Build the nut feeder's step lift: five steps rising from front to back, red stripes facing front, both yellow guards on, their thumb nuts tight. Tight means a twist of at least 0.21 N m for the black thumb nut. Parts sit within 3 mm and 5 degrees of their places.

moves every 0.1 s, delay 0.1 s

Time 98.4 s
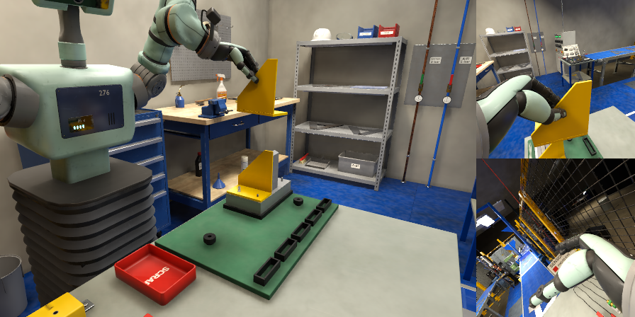C518 R430471366600507502501502400081t513490603i518589604m503590605e326486354 L514509428563574477451515414000t512467604i518455606m504455605e462451483

L516520549501490500500e534516528
L515528545501493500500e532518528
L513534540
L511539535
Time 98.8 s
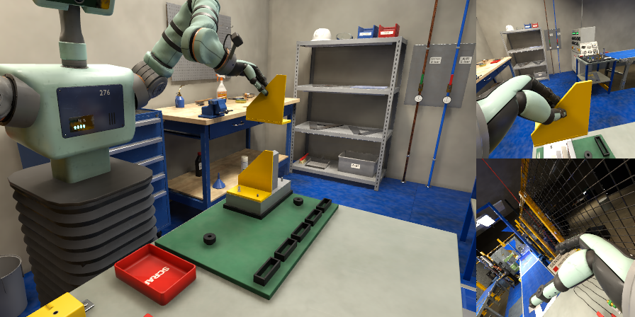C518 R430471366600507502501502400081t513490603i518589604m503590605e326486354 L520517446565575485462515409000t512467604i518455606m504454605e476457496

L507544527500499500500e526526512
L504548520e527531503
L503549512
L500547506
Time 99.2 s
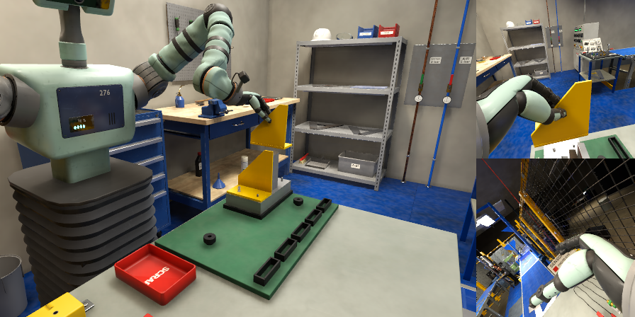C518 R430471366600507502501502400081t513490603i518589604m503590605e326486354 L525538458565574486463516408000t512467604i518455606m504454605e487467501

L498540502
L498530500
L498517500
L498507501
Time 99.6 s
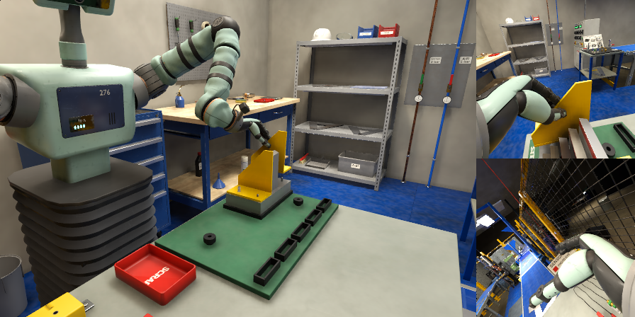C518 R430471366600507501501502400081t513490603i518589604m503590605e326486354 L525557459565574487463516408000t512467604i518455606m504454605e492477494

L498502501
L499499501
hold
hold
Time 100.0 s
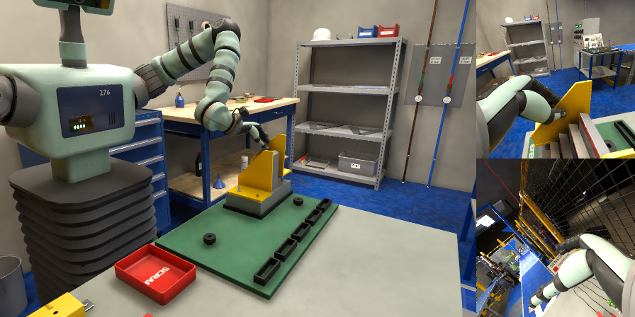C518 R430471366600507501501502400081t513490603i518589604m503590605e325486354 L525559459565575487463516408000t512467604i518455606m504454605e493479493

hold
L498499499500501500500
L498501497
L498501497500502500500
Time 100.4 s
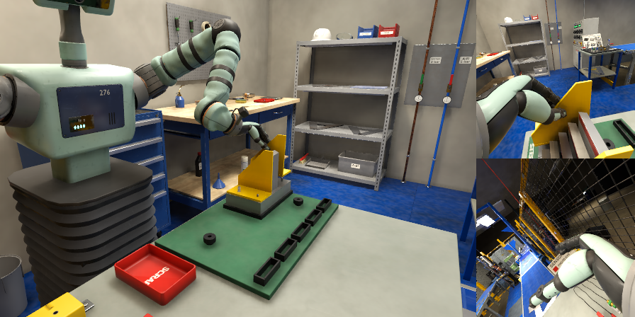C518 R430471366600507501501502400081t513490603i518589604m503590605e325486354 L524559459565575486462516409000t512467604i518455606m504454605e493479493

L498500497
L499500499
L499500501
L499500502
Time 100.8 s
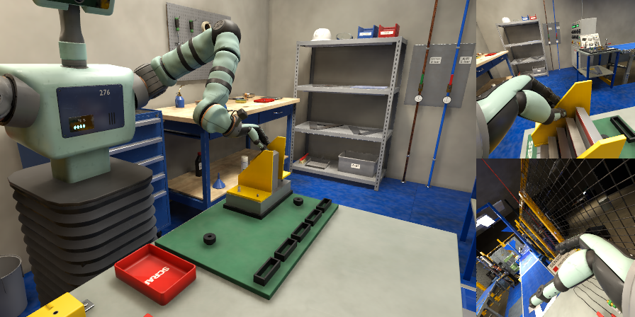C518 R430471366600507501501502400081t513490603i518589604m503590605e325486354 L524560457565575485461516409000t512467604i518455606m504454605e493480491

L499500501
L499501501
L499502501
L500503501
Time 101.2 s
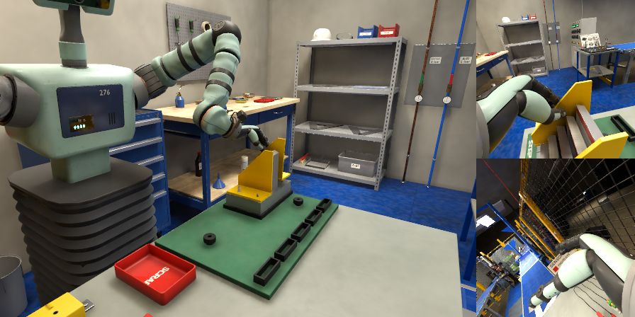C518 R430471366600507501501502400081t513490603i518589604m503590605e325486354 L524561457565575485461516409000t512467604i518455606m504454605e493481491

L499503501500500499500
L498504501501500498500
L498504500501501498500
L498504500501500498500
